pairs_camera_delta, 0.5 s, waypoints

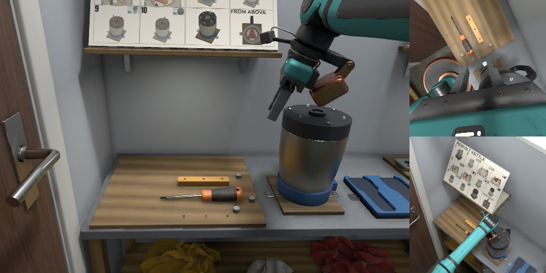R 154 -58 655, -34 80 49, 24 -43 87, 42. Base. Camera 451, 3 -91 -41

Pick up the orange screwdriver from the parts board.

position x=-28 y=+38 z=-13 rotation rx=+1.1 ry=-27.8 rz=-21.9 | base forward=+0 left=+0 turn_left=+0.0
